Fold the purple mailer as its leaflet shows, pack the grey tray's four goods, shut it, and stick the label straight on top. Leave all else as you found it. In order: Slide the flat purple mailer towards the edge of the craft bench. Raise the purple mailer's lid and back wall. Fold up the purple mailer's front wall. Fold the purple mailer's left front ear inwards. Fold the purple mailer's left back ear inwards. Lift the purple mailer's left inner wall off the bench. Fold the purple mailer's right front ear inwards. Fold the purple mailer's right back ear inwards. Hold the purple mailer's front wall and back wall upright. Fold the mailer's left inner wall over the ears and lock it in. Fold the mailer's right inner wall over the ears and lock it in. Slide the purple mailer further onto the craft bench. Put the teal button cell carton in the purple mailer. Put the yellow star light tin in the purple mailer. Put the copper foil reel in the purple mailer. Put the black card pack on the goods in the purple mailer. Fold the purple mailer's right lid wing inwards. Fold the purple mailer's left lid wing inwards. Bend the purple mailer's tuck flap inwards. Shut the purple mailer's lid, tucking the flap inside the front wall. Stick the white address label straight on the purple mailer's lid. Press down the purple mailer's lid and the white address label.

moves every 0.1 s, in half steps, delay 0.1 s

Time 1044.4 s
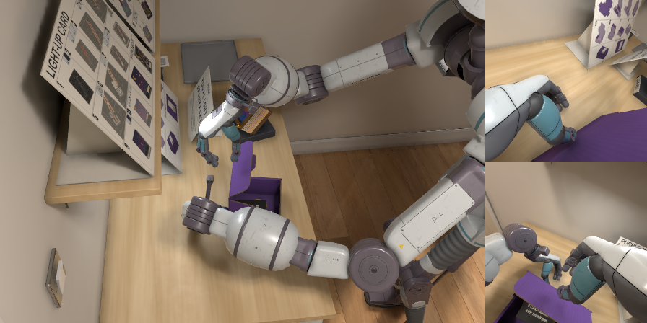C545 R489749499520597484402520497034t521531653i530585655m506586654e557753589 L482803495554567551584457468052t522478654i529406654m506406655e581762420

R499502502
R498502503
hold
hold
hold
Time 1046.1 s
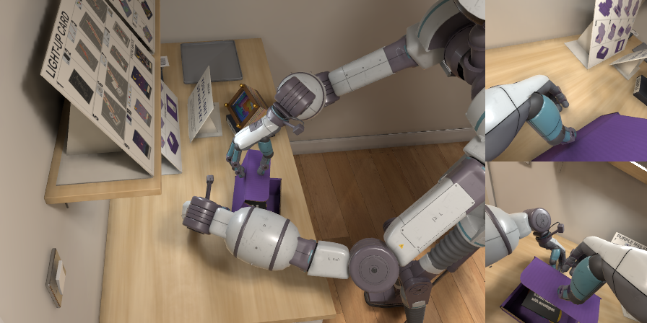C545 R508761498501599486400501497034t522531653i530585655m506586654e569766599 L482803495554567551584457468052t522478654i529406654m506406655e581762420

R521544498501500516500e532524524
R516538499501500518500
R508528499501500513500
hold
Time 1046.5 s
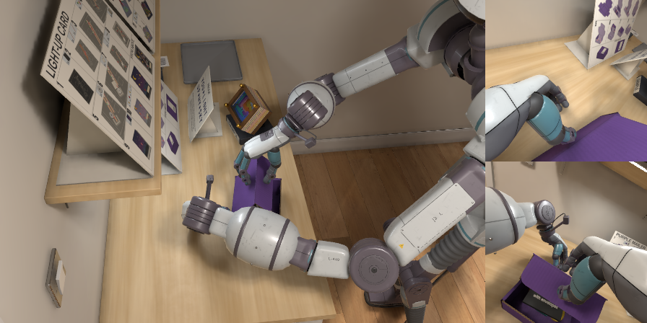C545 R512769498491599487400491497035t522530653i530585655m506586654e576771603 L482803495554567551584457468052t522478654i529406654m506406655e581762420

Rt500501501
Rt500502501
hold
Rt500503500
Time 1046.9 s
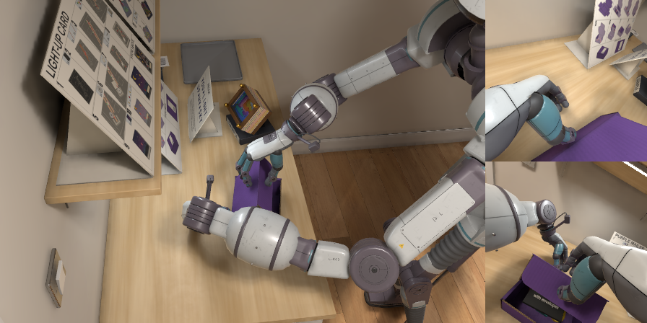C545 R513770498489599487401489497036t521529654i530585655m506586654e577772604 L482803495554567551584457468052t522478654i529406654m506406655e581762420

hold
R504516501500500510500t500503499
R518532499501500523500
R532546496502500534500
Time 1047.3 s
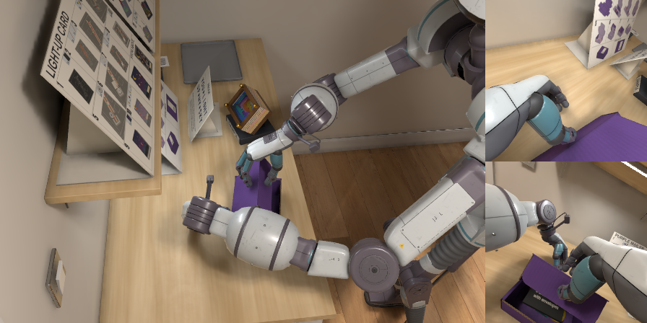C545 R513771498487598487401487496034t521531654i530585655m506586654e577773605 L482803495554567551584457468052t522478654i529406654m506406655e581762420

R535546496502500538500
R534546498502500538500e550526534
R528546498502500538500e546524531
R524546498503500537500i500499500e546522526
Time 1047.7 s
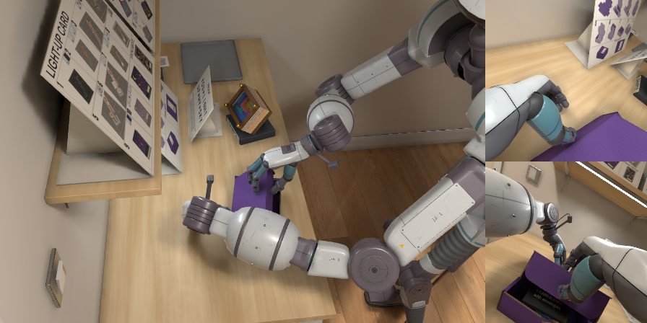C545 R519778497464592488407463496034t521531653i530586655m506586654e587779611 L482803495554567551584457468052t522478654i529406654m506406655e581762420

R521544498501500536500t500501500e546522521
R518540499501500536500i500498500m500499500e543520519
R520540500501500536500i500497500e541520515
R516530499503500527500i500497499m501498499e530514510
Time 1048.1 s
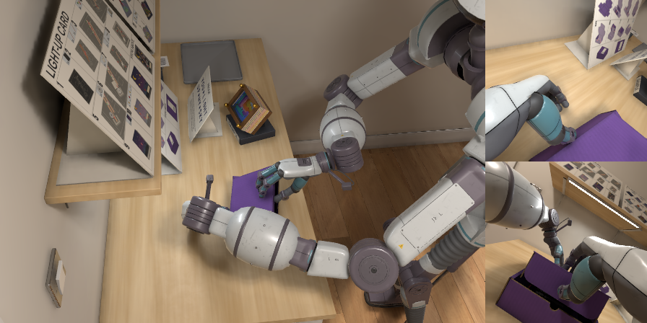C545 R523786497441580490419441495036t521531653i530587655m505586655e596783616 L481803495554567551584457468052t522478654i529406654m506406655e581762420

Rt500502499m501498499e515504503
R498506499499500504500i500496499
Rm500498500
hold
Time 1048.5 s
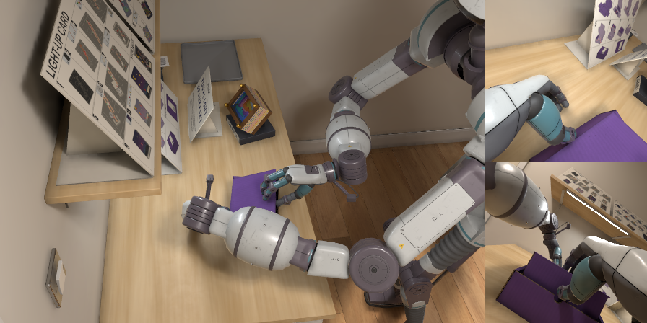C545 R525789497432573491427432495036t521530653i530586655m506586654e600785617 L481803495554567551584457468052t522478654i529406654m506406655e581762420

Rt500504499m500499500
Rt501507499i500497499 Lt500501499
R497498500501500491500
R497494500502502477500
R496490502504502468500t500506499e474492481
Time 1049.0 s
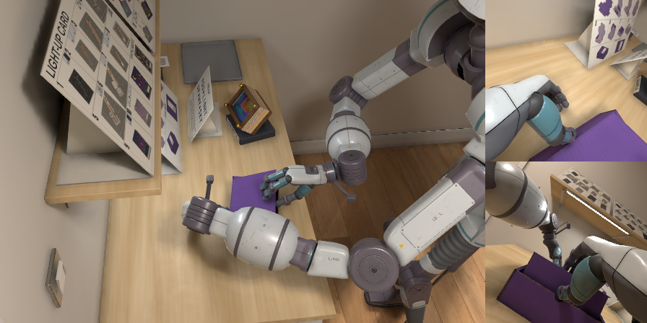C545 R525789497433574491426433495035t522530653i530585654m506585654e600785617 L482803495554567551584457468051t522478653i529406654m506406655e581762420

R496492502504502464500e468490479
R496492502504502464500m500498499e469490478
R499492502504502464500e470492473 Lt499501501
R502498501503500462500t500502500i500497500m500497499
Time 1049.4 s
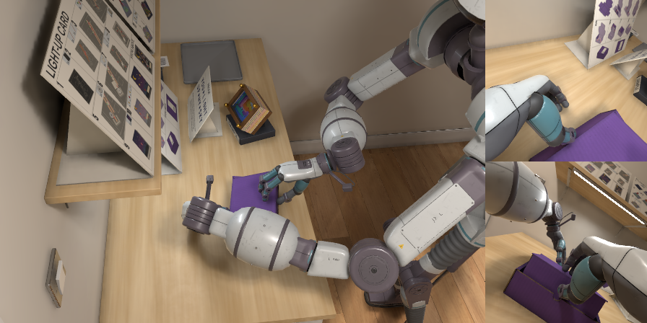C545 R525788497453588493412453495031t522533652i530584654m506586654e594783613 L481803495554567551584457468052t522478653i529406654m506406655e581762420

R502508501503500462500t500501500m499498500
R503514500501500468500t500495501i500502501m499500501
R503518500499500474500
R504518501499500484500 Lt500499500
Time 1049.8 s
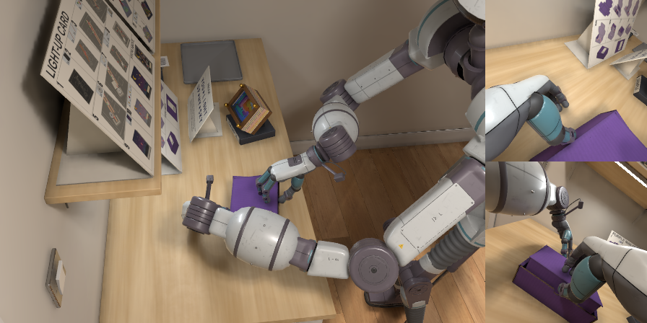C545 R527789497476597494403476495029t522535652i530582654m506586654e591782608 L481803495554567551584457468053t521479654i529406654m506406655e581762420

Ri500501500
hold
hold
R503506500500500497500m501499499
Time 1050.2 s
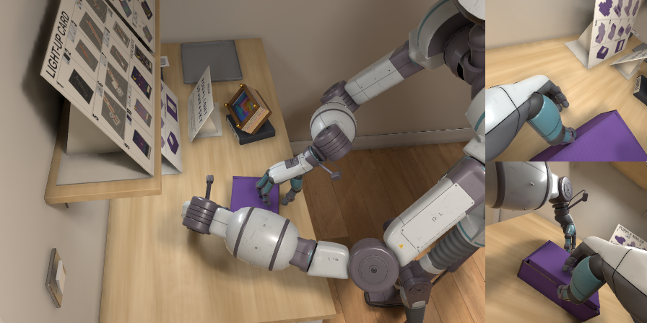C545 R528792497483598494402482495034t522531653i530585655m505586655e591783607 L482803495554567551584457468052t521478654i529406654m506406655e581762420

R504514498m501499499
R504520498501502496500
R504520498m500499500
R503514500500500497500
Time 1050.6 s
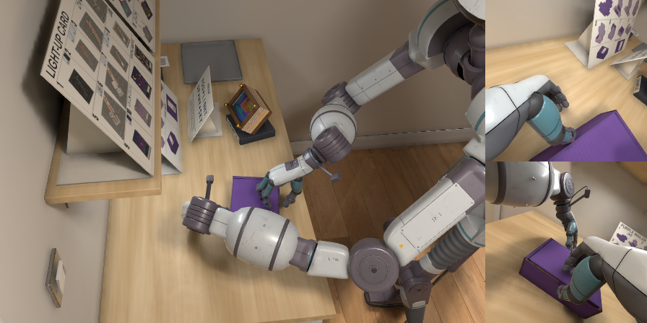C545 R528794497485599494401485495034t522531653i530585655m506586654e592784607 L482803495554567551584457468052t521478654i529406654m506406655e581762420

hold
Rm500499500
hold
hold
R500486500 L495474494t500496500i500503500m500504500
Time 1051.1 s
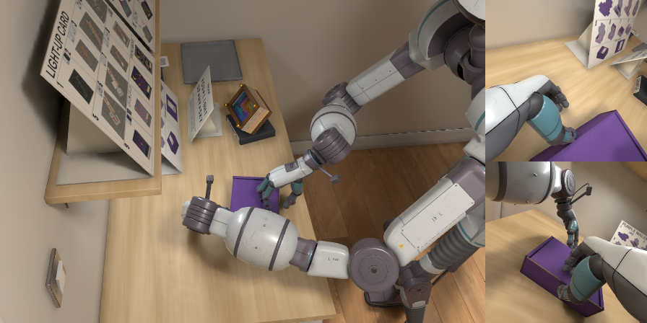C545 R529796497486599494401485495034t522531653i530585655m506585654e593784607 L482803495554567551584457468052t521478654i529406654m506406655e581762420

R499470502m499499500 L489446485t500492500i500507500m500508500
R498448503499500502500e479486495 L487416473499504504500t500489500i500510500m500510500
R496440509499502504500m500501500e476482500 L495412466499508509500t500495500i500510500m500506500
R488438523500504510500e481480513 L510420463498514516500t500495500i500505500m500506500
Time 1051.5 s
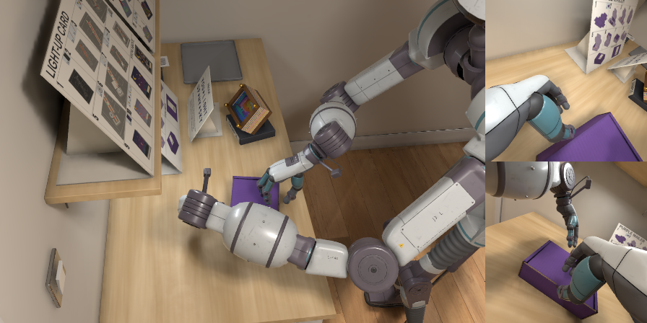C545 R528788498485599493401484495034t522531653i530585655m505584654e591783606 L480791492554568550584458466035t521470654i529414655m506415655e580759418

R482444539498506516500e490482527 L525444462498520523500t500499500i501500500m500501500
R476448550499508519500 L535462462497526528500t501491498i500504499m500504499
R474452553499508522500 L539466464499526529500t500498500i500501500m500501500
R472454552498508523500 L539466464499526529500t500496499i500502500m500502500
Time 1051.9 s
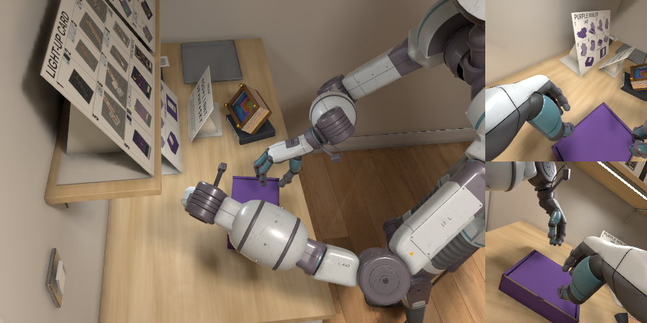C545 R524777506474596494404473500034t522531653i530585655m506585654e588779611 L485780483547578541585472455026t522465653i530418654m506418654e583756409

R474458553498508523500 L540470462499526529500t501491498i500505499m500504499
R473460554499508522500e509478551 L539470464497526528500t500501500i500501500m501500500
R472462556499508522500e509476551 L540470465498526526500i500499501m500499500
R469468559499508522500e516478553 L539470464498526526500i500497501
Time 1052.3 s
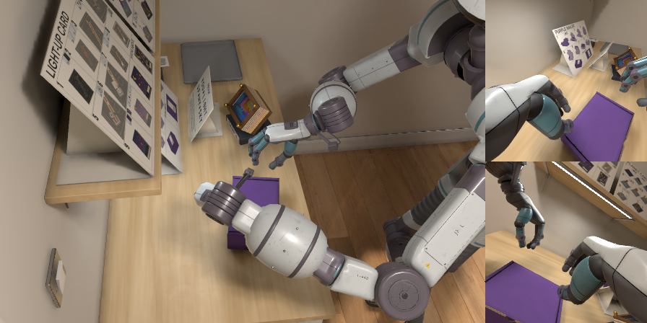C545 R518767517458591494409458505034t522531653i530585655m506586654e590776621 L492774475536588531580489440020t522461652i530421654m506420654e591756399

R468474561499508522500e522482555 L540472462497526528500
R466476560498508523500e524480555 L540470462499526529500
R465480561498508523500e527480554 L542470463499526529500
R464486563497508520500e530482554 L542472463498526526500
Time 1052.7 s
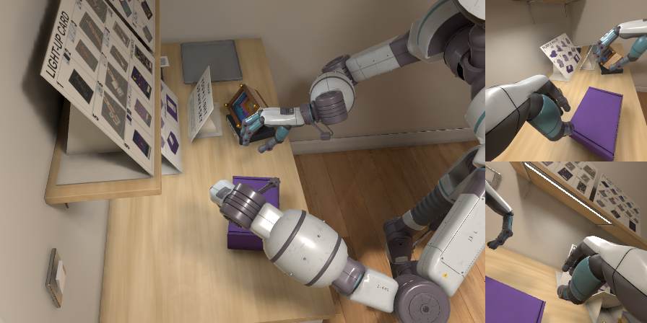C545 R510761529444583496417445511034t522531653i530585655m506586654e593771632 L500768467521595525568504427026t521465653i530419655m506419654e599755390

R463488564497508520500e531482552 L540470462498526526500
R463488564497508520500 L538470461497526528500
R464490563500506520500 L540472462497524528500
R469490556499506519500 L539474464498524526500
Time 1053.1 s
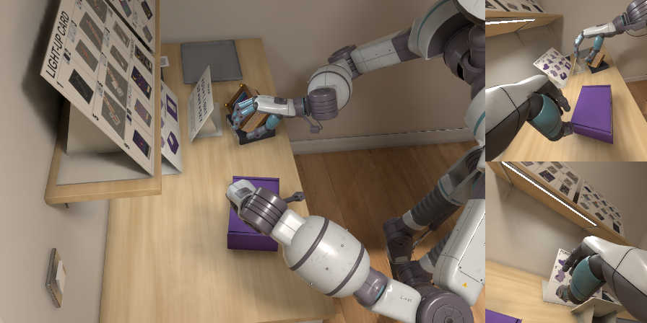C545 R502758543433574498426434516034t522531653i530585655m506586654e600767642 L507762459505598520552515416026t521465653i530419655m506419654e608754382

R472492549498506516500e522484531 L534478468499522522500
R478494536499504512500 L524484478499516514500
R485494524500504510500 L512490487499510509500
R493500512 L505498494
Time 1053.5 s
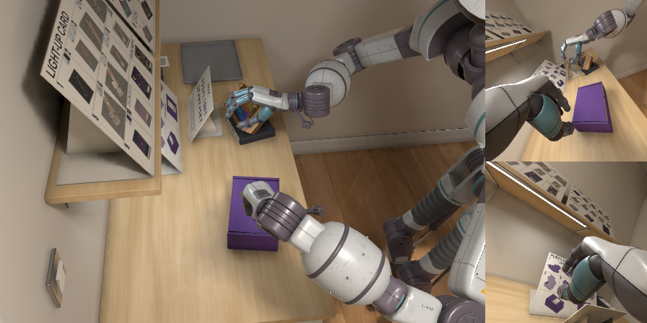C545 R497756552426567500434427518034t522531653i530585655m506586654e604764649 L513757454493598519537520410026t521465653i530419655m506419654e617753376

hold
hold
hold
R500500500
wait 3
R501500498 B500499500
B500497500
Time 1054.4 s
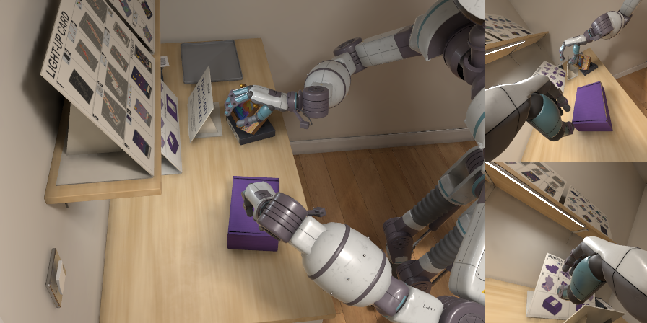C545 R496756553425566501435426519034t522531653i530585655m506586654e605764650 L513757453493598519536520409026t521465653i530419655m506419654e617752376

R500500500 B500493500
B501489500
B501485500
B501482500
